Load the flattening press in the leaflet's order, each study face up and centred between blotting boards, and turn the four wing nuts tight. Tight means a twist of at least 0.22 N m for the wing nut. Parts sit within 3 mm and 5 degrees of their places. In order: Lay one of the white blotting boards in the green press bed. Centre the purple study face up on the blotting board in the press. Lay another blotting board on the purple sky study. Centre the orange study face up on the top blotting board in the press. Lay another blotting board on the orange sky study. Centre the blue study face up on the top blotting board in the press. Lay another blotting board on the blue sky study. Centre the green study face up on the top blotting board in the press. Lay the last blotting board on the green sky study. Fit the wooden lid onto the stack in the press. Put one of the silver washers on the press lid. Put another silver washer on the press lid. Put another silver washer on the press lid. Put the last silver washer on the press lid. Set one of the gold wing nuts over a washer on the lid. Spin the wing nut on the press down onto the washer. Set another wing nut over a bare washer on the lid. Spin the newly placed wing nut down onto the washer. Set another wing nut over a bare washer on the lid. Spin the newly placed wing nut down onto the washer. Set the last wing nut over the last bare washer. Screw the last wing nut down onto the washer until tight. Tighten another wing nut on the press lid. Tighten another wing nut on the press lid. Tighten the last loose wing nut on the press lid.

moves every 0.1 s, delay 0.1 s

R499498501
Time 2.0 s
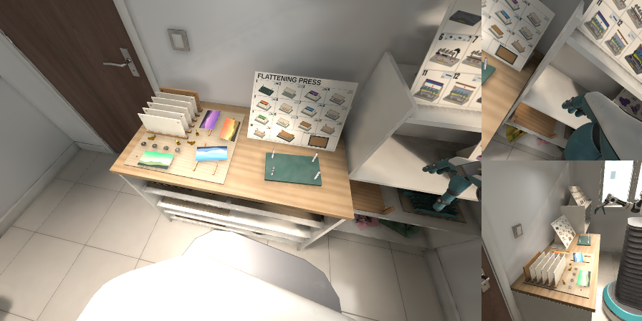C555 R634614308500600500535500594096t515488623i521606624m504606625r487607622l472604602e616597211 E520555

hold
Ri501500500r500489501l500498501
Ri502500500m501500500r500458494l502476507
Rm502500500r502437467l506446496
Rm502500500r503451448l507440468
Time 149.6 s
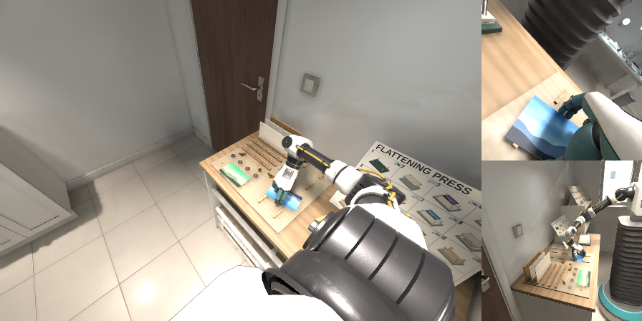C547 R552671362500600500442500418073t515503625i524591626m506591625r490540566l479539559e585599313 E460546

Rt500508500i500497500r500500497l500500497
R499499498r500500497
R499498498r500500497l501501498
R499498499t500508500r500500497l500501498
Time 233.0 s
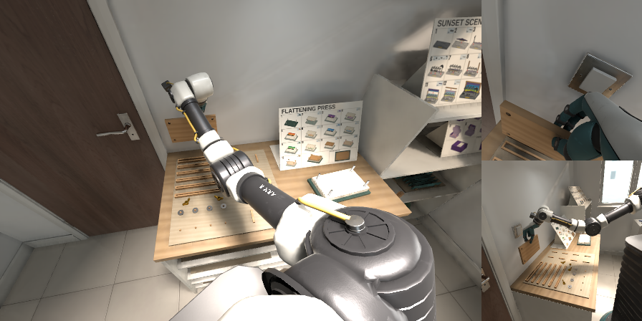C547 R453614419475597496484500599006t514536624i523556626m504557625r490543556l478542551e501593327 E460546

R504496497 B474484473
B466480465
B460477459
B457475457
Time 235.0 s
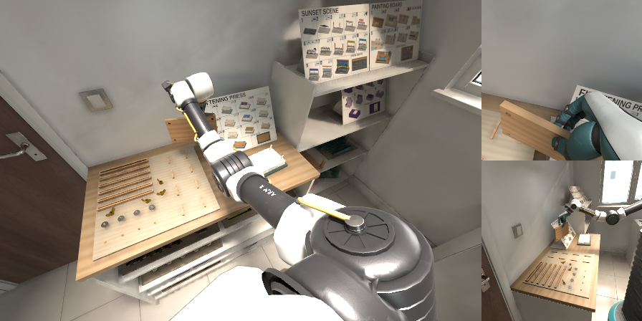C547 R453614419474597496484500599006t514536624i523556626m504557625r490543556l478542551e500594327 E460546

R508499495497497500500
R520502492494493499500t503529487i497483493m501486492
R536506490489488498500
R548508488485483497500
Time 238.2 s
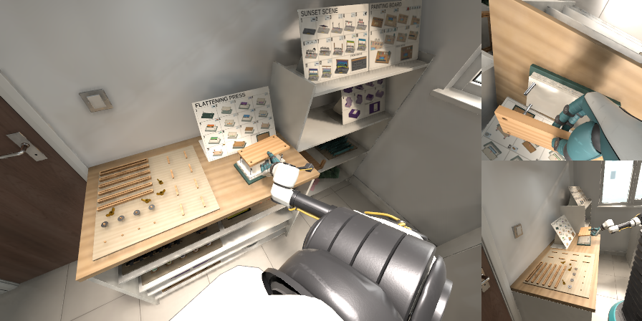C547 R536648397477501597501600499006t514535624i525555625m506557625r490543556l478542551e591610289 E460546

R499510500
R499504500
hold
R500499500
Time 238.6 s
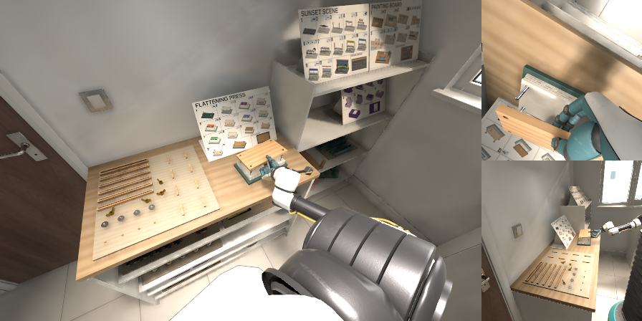C547 R536653397474500596500600500006t515535624i525555625m505557625r490543556l478542551e590613287 E460546

hold
R499499500501499500500
hold
hold
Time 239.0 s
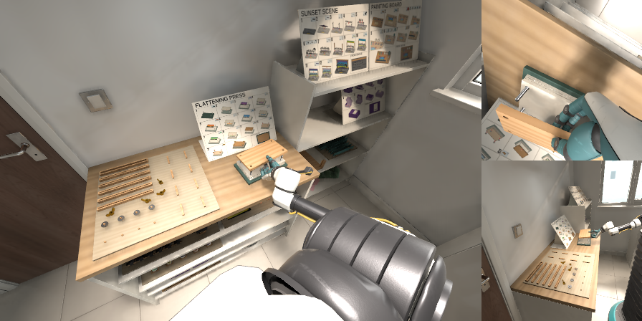C547 R536653397473500596500600500006t515535624i525555625m505557625r490543556l478542551e590613287 E460546

hold
Rt507531486i495484492
hold
R498498501
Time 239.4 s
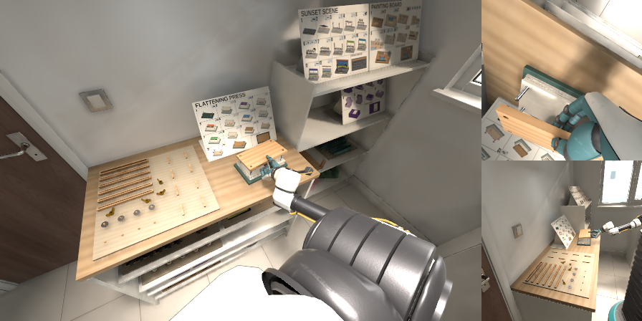C547 R536653397473500596500600500006t515535624i523555625m505557625r490543556l478542551e590613287 E460546

hold
hold
hold
R499499500501501500500t504531486i500483493m500489494
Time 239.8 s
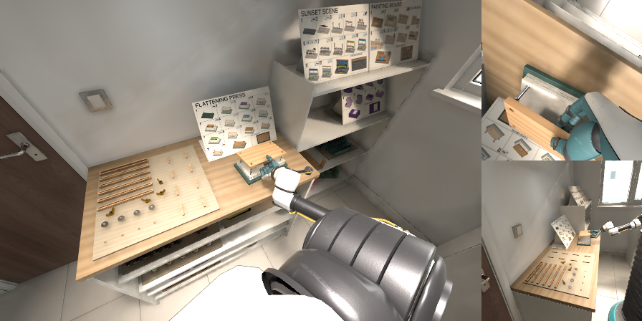C547 R536653397473500596500600500006t516535624i520556625m505555624r490543556l478542551e590613287 E460546

R499500501502501500500
R500501502505501499500
R500501503507501498500
R501503502507501498500
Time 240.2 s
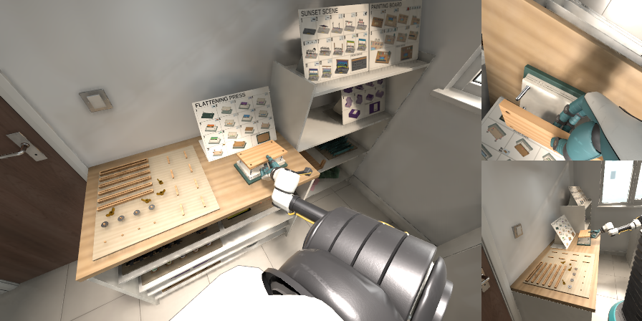C547 R536654398474497597501600503006t516535624i524556625m505556624r490543556l478542551e588615286 E460546

R500503502507501498500
R500502501505501499500
R499500501504501499500
hold
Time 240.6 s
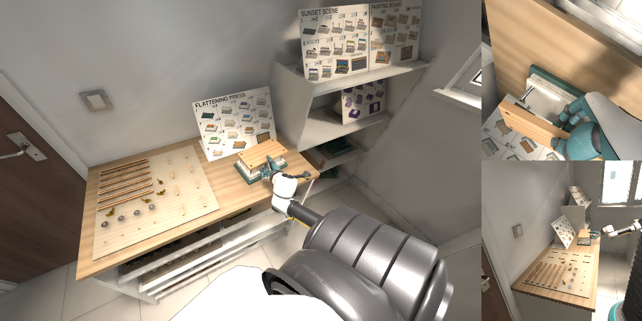C547 R537655399475490596504599512006t516535624i524556625m505556624r490543556l478542551e584619284 E460546

R499499500
Rt503531486
hold
hold
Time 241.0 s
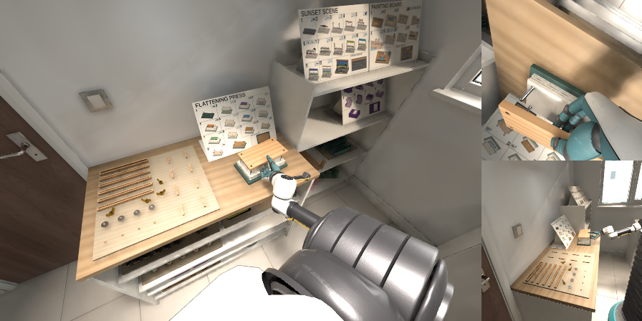C547 R537656399476488596504599513006t516535624i524556625m505556624r490543556l478542551e583619284 E460546

R499499500500499502500
R498500500499498504500
R499502499499498506500
R498503499499498507500
R498505499499498505500
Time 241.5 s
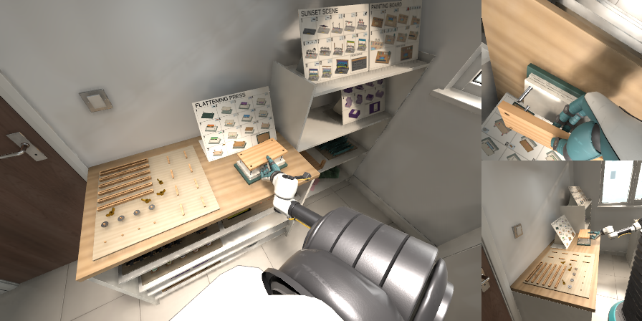C547 R537656399475488596499599512006t515535624i524555625m505556624r490543556l478542551e585618284 E460546

R498506500500499503500
R499506500
R499505500
Rt502531485m500490495
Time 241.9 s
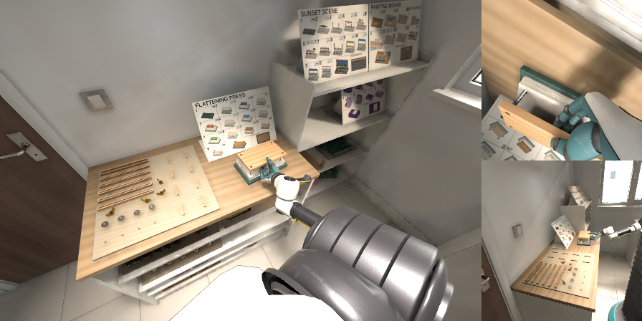C547 R537658399474487596494599512006t515534624i524555625m505555624r490543556l478542551e584619284 E460546

hold
hold
hold
R499502502502500498500
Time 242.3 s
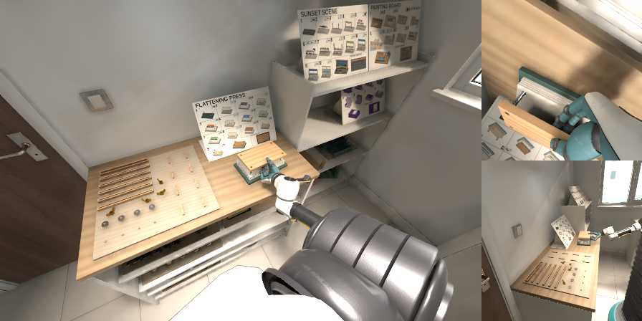C547 R537659400473488596493599511006t516533624i524554625m505554624r490543556l478542551e584619285 E460546

R499502502504501496500
R498502501504501496500i496486494m500492496
R497502501
R497502502
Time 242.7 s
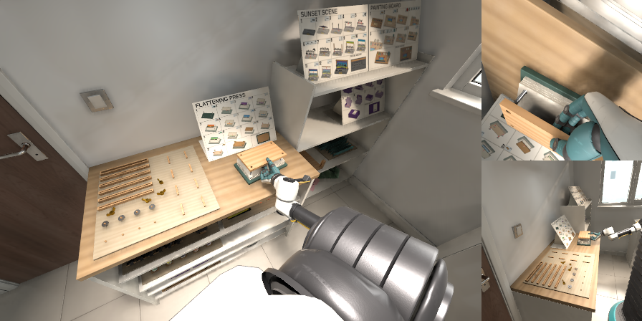C547 R537659400473486595496599513006t516533624i523554625m505554624r490543556l478542551e583619285 E460546

R497502503
R498501504
R500501504
Rt500533485i499487494
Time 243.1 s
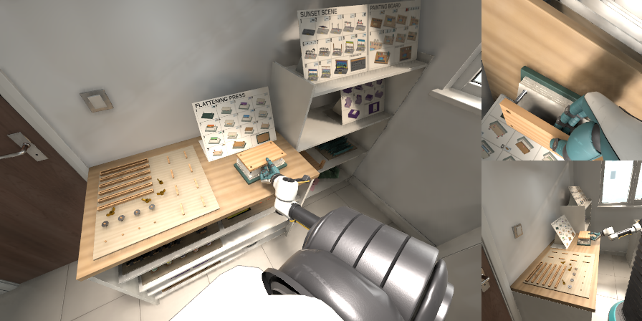C547 R536659400473487595497599513006t516533625i522554625m505553625r490543556l478542551e583620285 E460546

R501501502503501499500
R500501501
hold
R498501500
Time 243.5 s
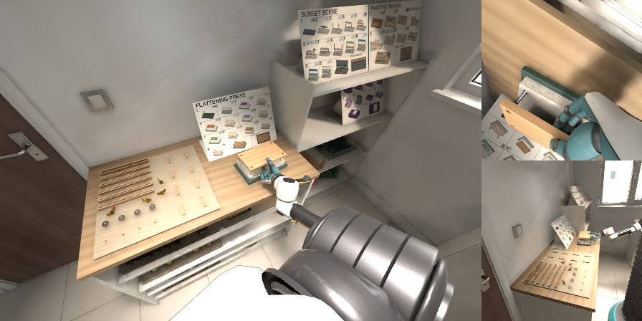C547 R537659400473486595497599514006t516533625i524554625m505553625r490543556l478542551e584619285 E460546

R497501500
R497501501
R497501502
R498502502
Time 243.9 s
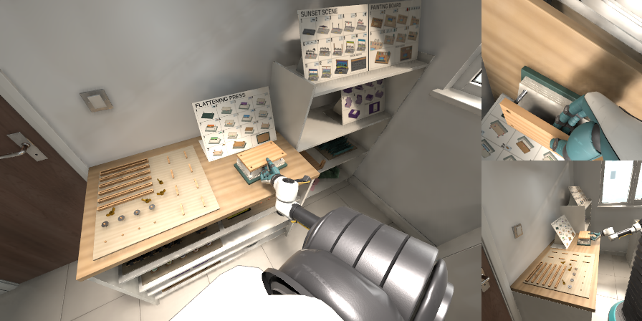C547 R537659399473486595497599514006t516533625i524554625m506553625r490543556l478542551e583620284 E460546

R499502502
hold
hold
R499502502503501498500
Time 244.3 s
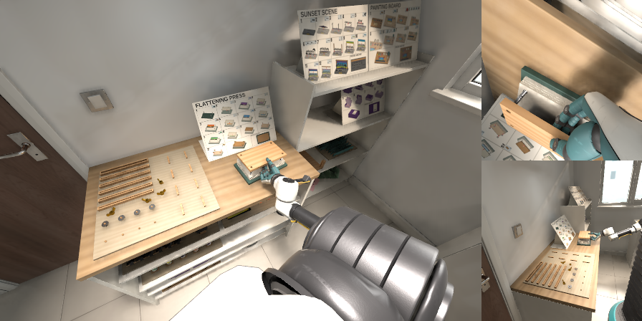C547 R537659400473486595497599514006t516533625i524554625m506553625r490543556l478542551e583620284 E460546

R498502502504501496500t499533485i497488495m500494496
hold
R497502502503501497500
hold
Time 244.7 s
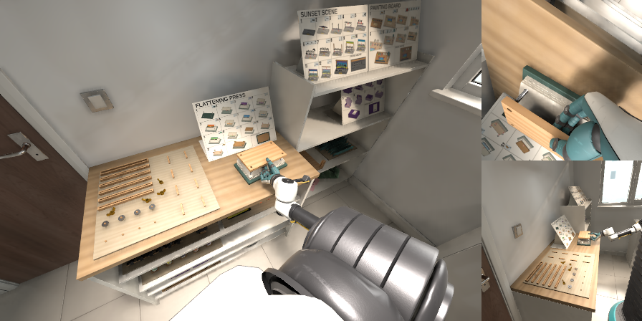C547 R536660400472486595500599515006t516533625i523554625m506553625r490543556l478542551e582620284 E460546

R498501504t502533486i497486494m500490493
R499501504
R500501504
R501501503
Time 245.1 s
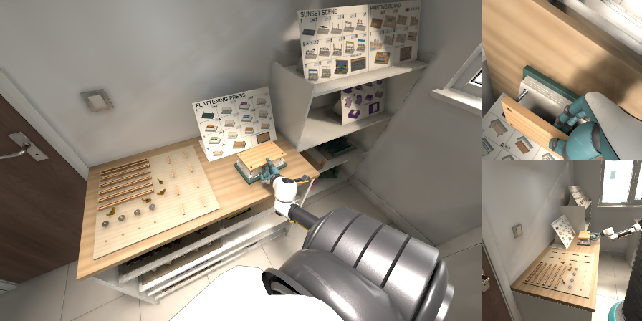C547 R536660400472486595501599515006t518532625i523554625m507552624r490543556l478542551e582620284 E460546

hold
R501500501
R500500501
R498500500
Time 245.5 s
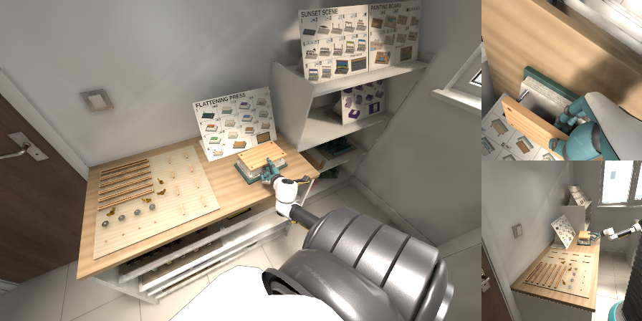C547 R537660399472485595501599516006t518532625i523554625m508552624r490543556l478542551e583620284 E460546

R496500501
R496500502
hold
R497500503
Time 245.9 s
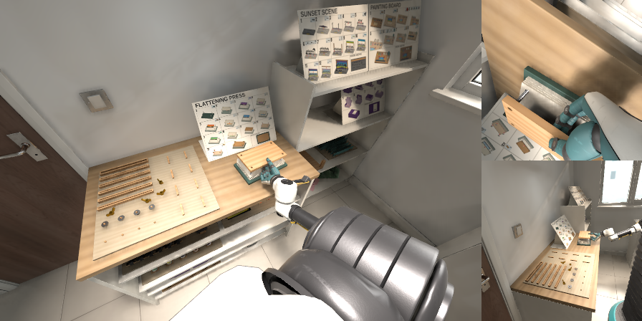C547 R536660399472485595502599516006t518532625i523554625m508553624r490543556l478542551e582620284 E460546

R498501503
hold
hold
R498501502502501498500
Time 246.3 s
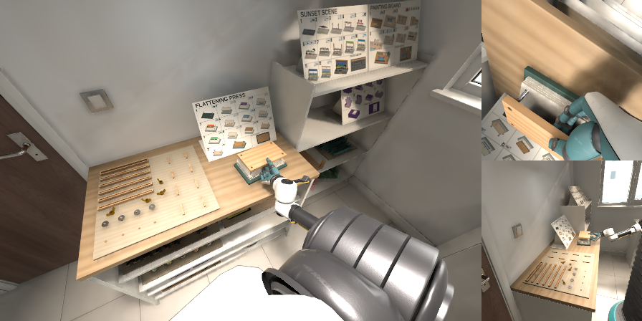C547 R537660400472485595502599516006t518532625i523554625m508552624r490543556l478542551e582621284 E460546

R498501502502501496500
R497501502502501495500
R497500502502501496500
R497500502
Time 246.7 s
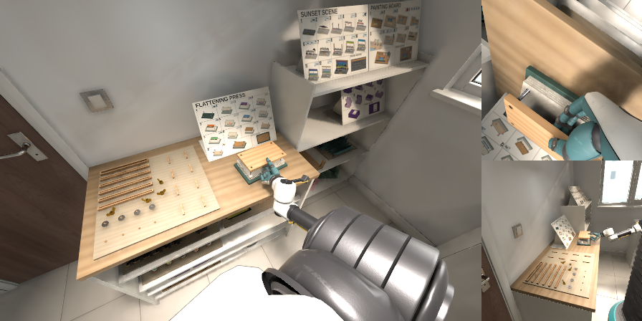C547 R536660400472486595506599516006t518532625i523554625m508552624r490543556l478542551e581621284 E460546

R497500503
R498500504
R499500504
R500500504
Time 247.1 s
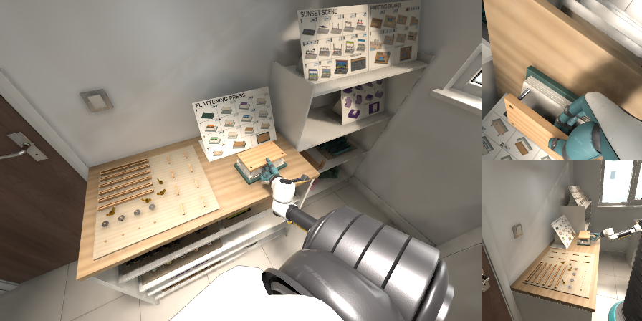C547 R536660400472487595507598516006t518532625i523554625m508552624r490543556l478542551e580622284 E460546

R501501503
R501501502t500534485i498488495
R500500501
R499500500
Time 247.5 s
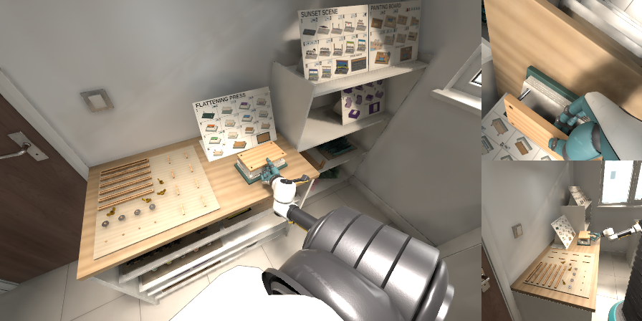C547 R537660400472486595507598516006t518532625i524554625m508552624r490543556l478542551e581621284 E460546

R497500500
R497501501
R497501502
R498501502
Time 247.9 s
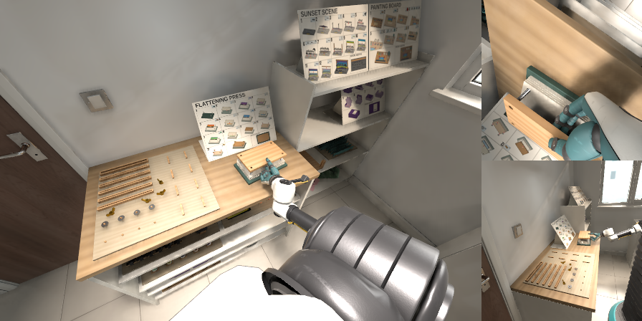C547 R536660399472486595508598517006t518532625i524554625m508552624r490543556l478542551e581622283 E460546

R499502502
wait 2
R499501502502500499500
R498500502
hold
R497500502
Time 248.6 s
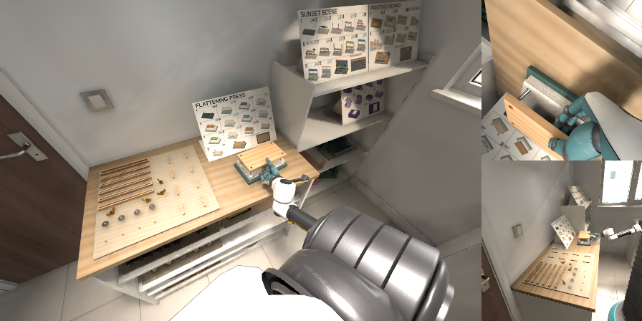C547 R536660400471486595508598517006t518532625i524554625m508552624r490543556l478542551e581622284 E460546

R498500503502500499500
R499500504
R500500504
R501500503
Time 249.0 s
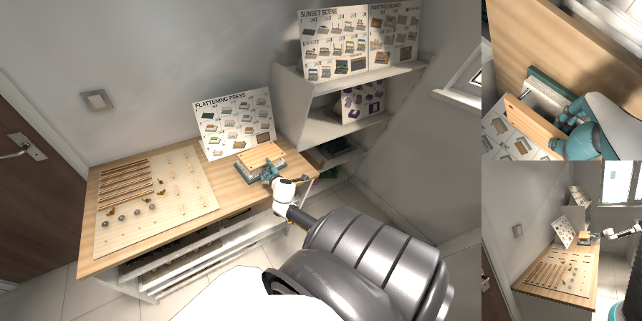C547 R536660400471487595508598516006t518532625i524554625m508552624r490543556l478542551e581622284 E460546

R501500502
R500500501
R499500500
R497500500
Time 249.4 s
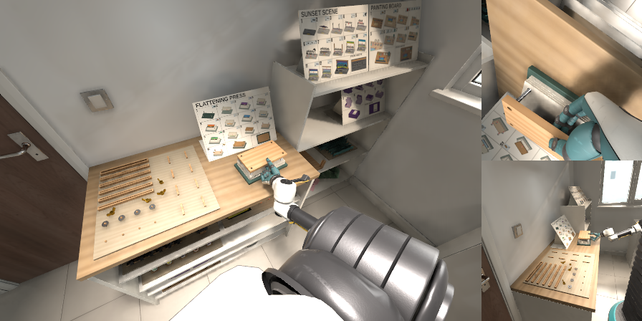C547 R537660399471486595509598517006t518532625i524554625m508553624r490543556l478542551e582621283 E460546

R497500501
R496500502
R498501503
hold
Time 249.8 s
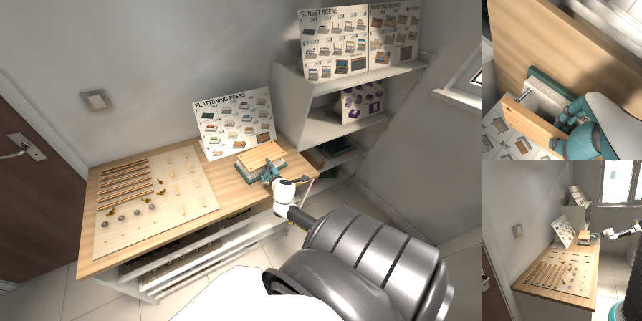C547 R536660399471486595509598517006t518532625i524554625m508553624r490543556l478542551e581622283 E460546

R499502503
hold
hold
R499501502500500502500
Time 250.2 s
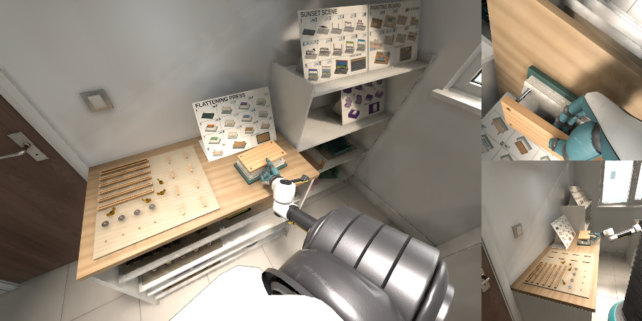C547 R536660400471486595509598517006t518532625i524554625m508553624r490543556l478542551e581622284 E460546

R498500502499500504500
R498500502498500506500
R497499501497500507500
hold
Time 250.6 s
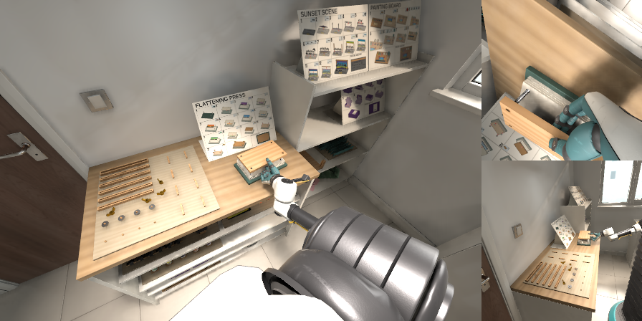C547 R536660399471487595505599515006t518532625i524554625m508553624r490543556l478542551e582621284 E460546

R495499501
R496499502501500501500
hold
R497500503
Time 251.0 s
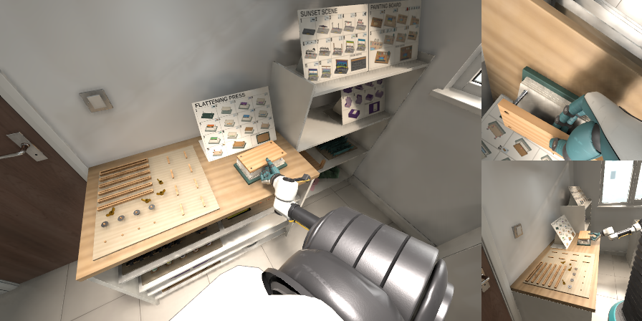C547 R536660399471489595501599512006t517533625i524554625m509554624r490543556l478542551e582620284 E460546

R498500503
R499500502
R499500501
Rt503533485i497489495
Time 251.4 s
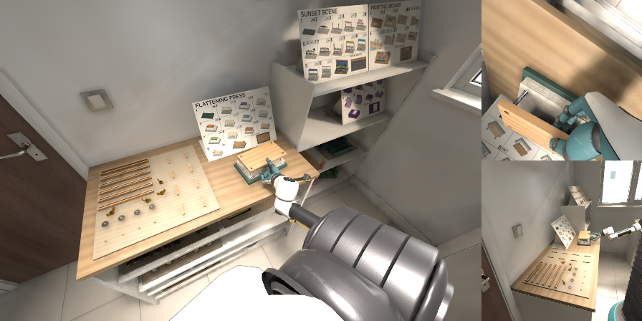C547 R537660399471489595501599512006t517533625i524554625m509554624r490543556l478542551e583620284 E460546

R498500500
R497500499
R496500500
R495500501
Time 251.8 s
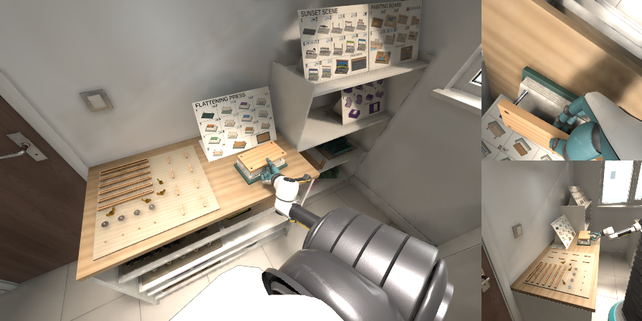C547 R537660399471488595501599512006t517533625i524554625m509554624r490543556l478542551e583619284 E460546

hold
R497501501
hold
R498502501
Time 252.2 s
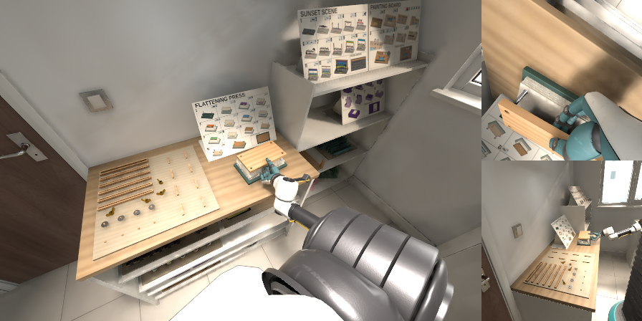C547 R536660399471488595501599512006t517533625i524554625m509554624r490543556l478542551e583620284 E460546

hold
hold
R498500501499500504500
R497500501499500506500t504533485m496488493
R497499501499500506500
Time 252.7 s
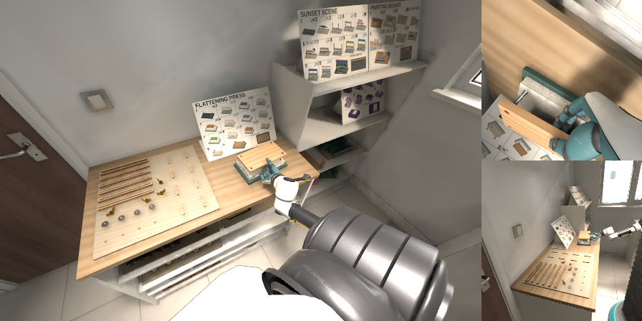C547 R536660399471489595501599512006t517533625i524554625m509554624r490543556l478542551e583619284 E460546

R495499501m498489494
Rm501493496
R495499503501501502500
R497499504i497487494m500492495
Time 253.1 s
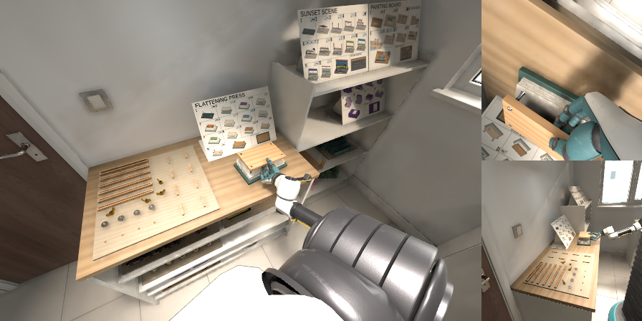C547 R536660399470490595496599509006t518533625i524555625m505553624r490543556l478542551e584618284 E460546

R498499504
R499500504
R500500503
R499500502
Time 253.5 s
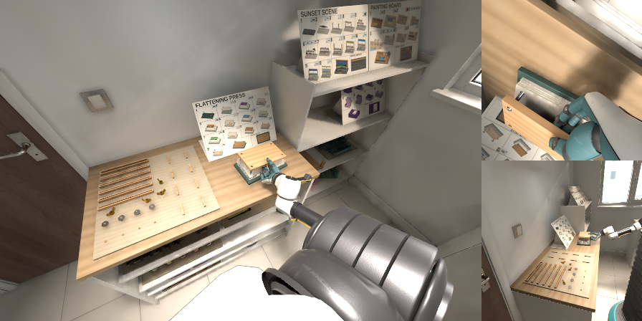C547 R537660399471490595494599509006t518533625i525555625m505553625r490543556l478542551e585618285 E460546

R498500501
R497500500
R496500501
hold
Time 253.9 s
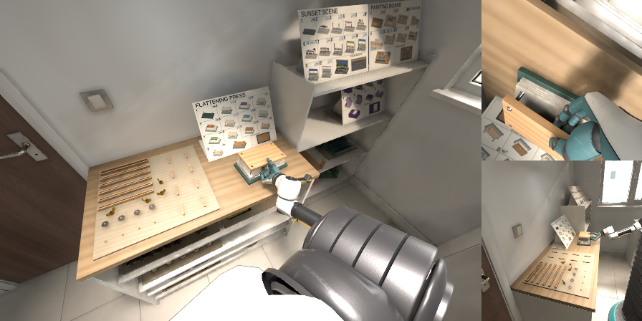C547 R537660399471489595494599509006t518533625i525555625m505553624r490543556l478542551e585618284 E460546

R496500502
R497501503
R498501502t502532485
hold
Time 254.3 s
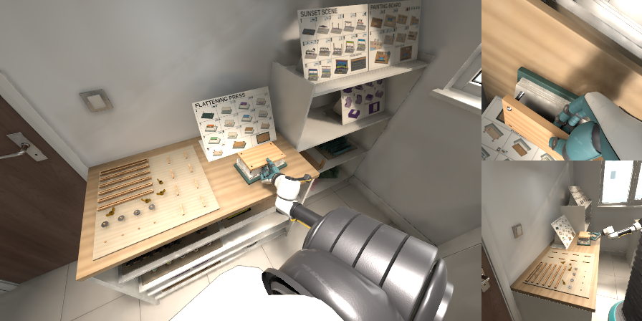C547 R536660399471490595494599509006t518533625i525555625m505553624r490543556l478542551e584618285 E460546

R498502502
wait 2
R498501502502501498500
R498500502502501495500
R498500502503501493500
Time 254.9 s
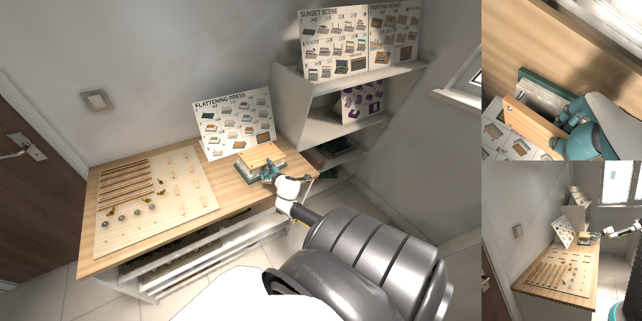C547 R536660399471490595496599510006t518533625i525555625m505553624r490543556l478542551e584619285 E460546

R498500502503500492500t501532485i496486494
R498499501503500492500
R498499501503501493500
R497499501t499531486i497484494
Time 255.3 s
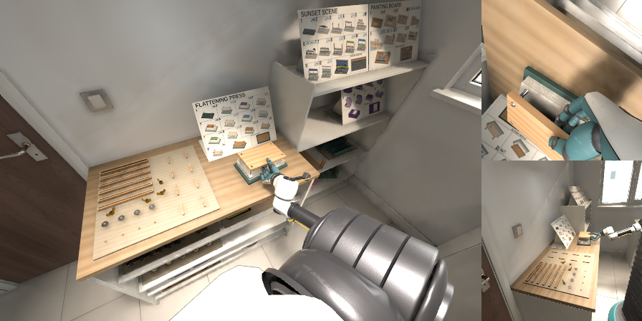C547 R536660399470491595505599511005t519534624i524556625m505553624r490543556l478542551e583620284 E460546

hold
R497499502
R498499503
R499499503
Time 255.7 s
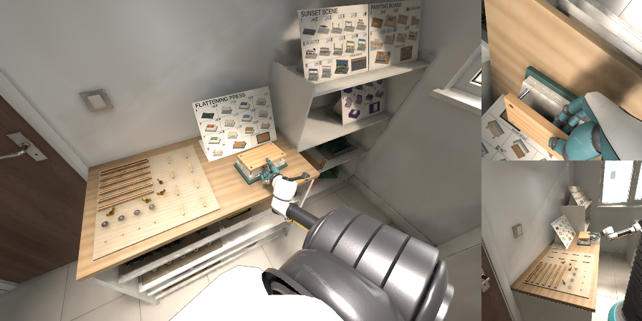C547 R536660399470491595508599512006t519533625i526555626m505553624r490543556l478542551e582620284 E460546

R501499503
Rt500532485i495487494
R501500501
R499500500
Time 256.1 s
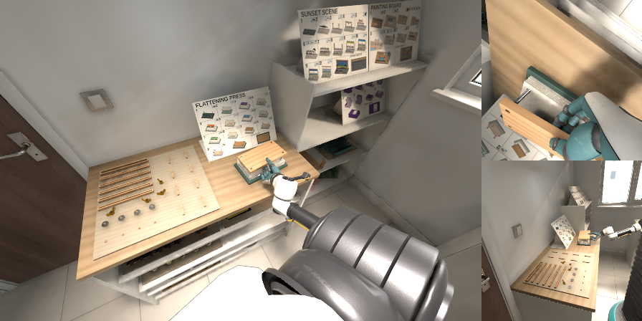C547 R537660399470491595508599512006t517533624i525555625m505554624r490543556l478542551e583620284 E460546

R498500499
R497500499
R496500500i496485493
R496500501
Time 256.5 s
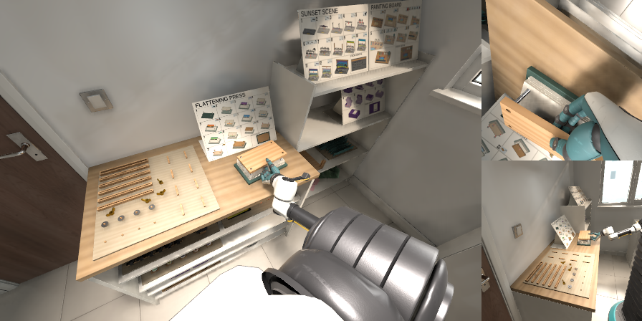C547 R536660399470491595509599513006t517534624i524555625m506554624r490543556l478542551e582620283 E460546

R497500502
R498501502
R498503502
hold
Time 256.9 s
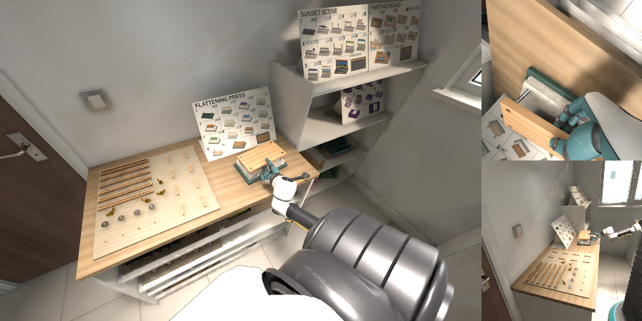C547 R536660399470491595509599512006t517533624i524555625m506554624r490543556l478542551e582620284 E460546

hold
R499501501500500500500t502533485i497486494m500493496
R499500501499500501500
R499499501498500501500
